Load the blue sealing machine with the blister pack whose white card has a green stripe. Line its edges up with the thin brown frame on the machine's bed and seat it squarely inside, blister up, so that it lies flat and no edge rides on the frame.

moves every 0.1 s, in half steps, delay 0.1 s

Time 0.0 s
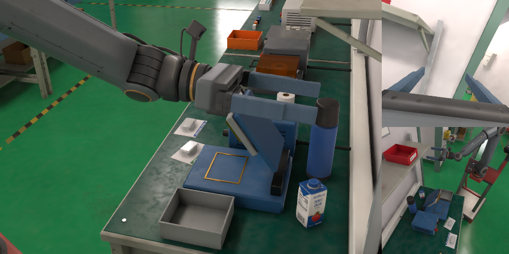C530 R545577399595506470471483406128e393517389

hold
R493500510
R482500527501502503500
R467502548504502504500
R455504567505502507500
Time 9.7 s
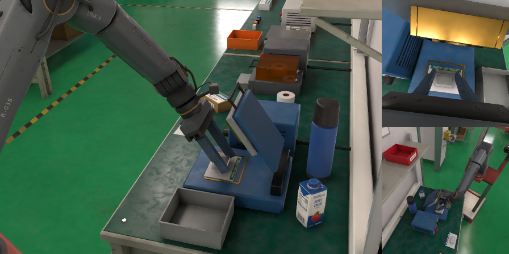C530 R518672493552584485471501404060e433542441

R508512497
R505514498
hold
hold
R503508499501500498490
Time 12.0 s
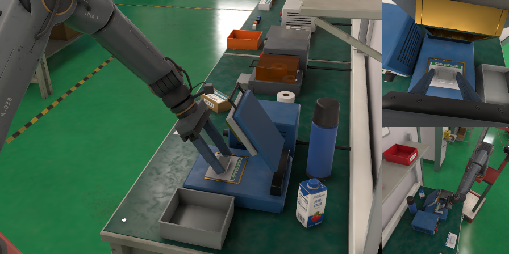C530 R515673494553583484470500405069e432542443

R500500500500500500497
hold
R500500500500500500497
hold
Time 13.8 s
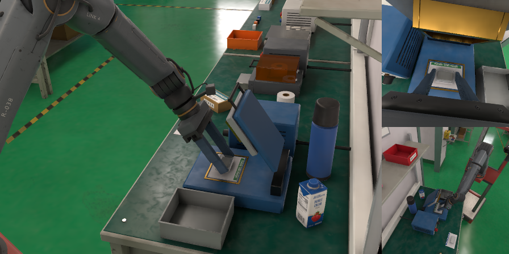C530 R517673494554583483470500405060e433543443

hold
R500502500500500500500
hold
hold
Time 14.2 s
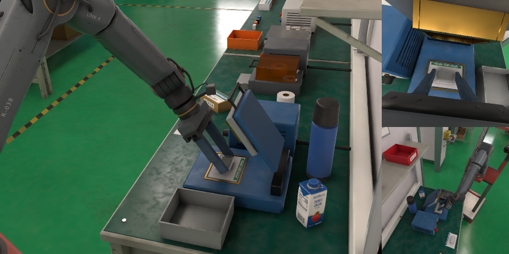C530 R517673494554583483470500405062e433543443

hold
hold
hold
R496494500
R489482504
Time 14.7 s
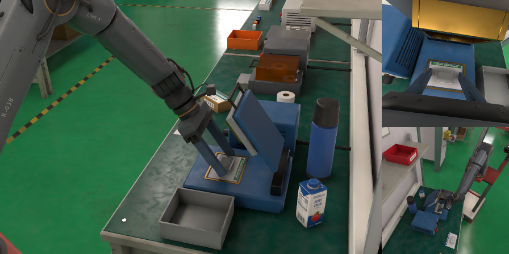C530 R517673494554583483470500405082e433543443

R473464509
R452448516
R437438520
R429442525
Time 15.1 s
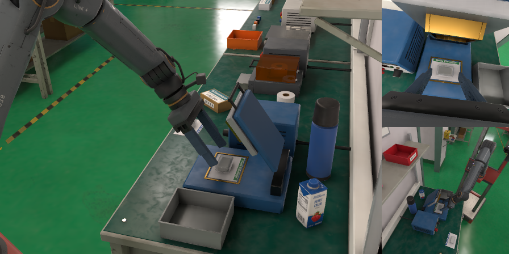C530 R509665496554583484470501405082e428539441

R436454522
R454470515
R476486508
R491496504
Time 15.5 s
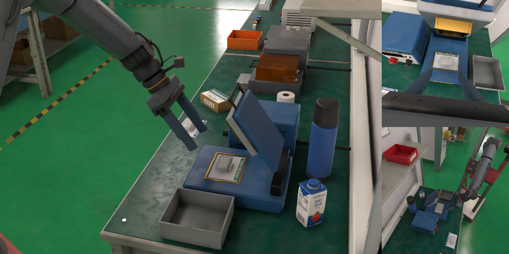C530 R497656500554583484470501405082e419534437

hold
hold
hold
hold
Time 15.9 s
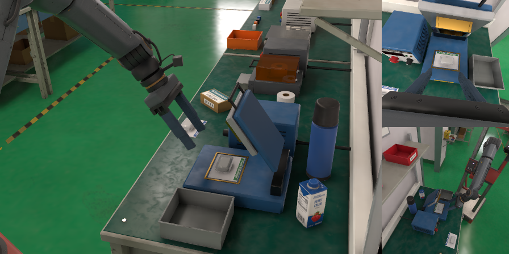C530 R497656500554583483470500405082e419534437

hold
hold
hold
hold
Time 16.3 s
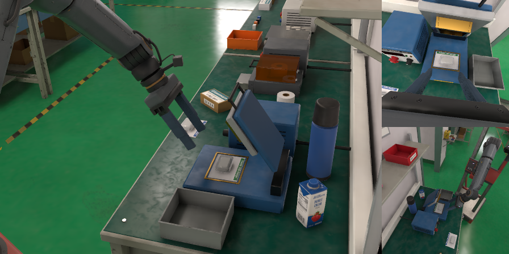C530 R497656500553583483470500405082e419534437

hold
hold
hold
hold
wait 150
done
